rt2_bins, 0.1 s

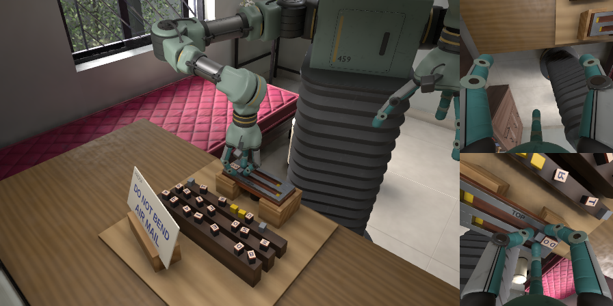R 397 -257 110, -1 -2 -100, -39 -92 2, 25, tips 0 -13 147, 21 11 147, -21 12 147. L 462 110 344, 0 0 -100, 0 -100 0, 142, tips 0 82 147, 71 -41 147, -71 -41 147. Base. Camera 1075 -83 659, -78 -24 -58, -30 95 0

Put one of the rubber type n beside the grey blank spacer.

0 128 128 131 128 128 128 209 128 128 128 128 128 128 128 128 128 128 128 128 128 128 128 0 128 128 128 128 128 128 128 128 128 128 128 128
